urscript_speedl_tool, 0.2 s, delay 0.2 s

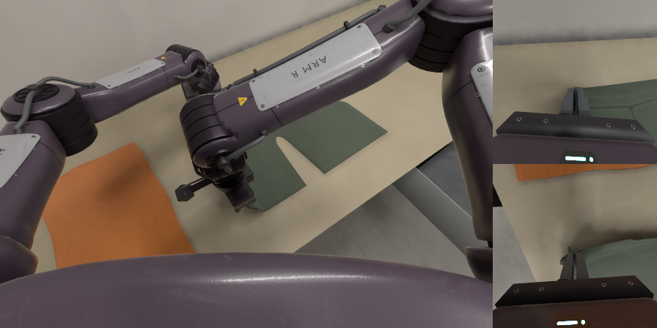R -22 526 209, 8 99 6, -52 -1 85, 4. L -157 579 611, -23 77 60, 93 0 36, 6. Base. Head 0 60. Camera 830, 0 87 49, 100 0 0

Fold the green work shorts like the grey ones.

speedl(in_tool([-0.074, 0.004, -0.094, 0.00, 0.08, 0.00]), a=5) # right
rq_move(255) # right
speedl(in_tool([0.025, 0.014, -0.025, 0.00, 0.00, 0.00]), a=5) # left
rq_move(240) # left
set_base([0.000, 0.000, 0.00])
set_head([0.00, 0.00])
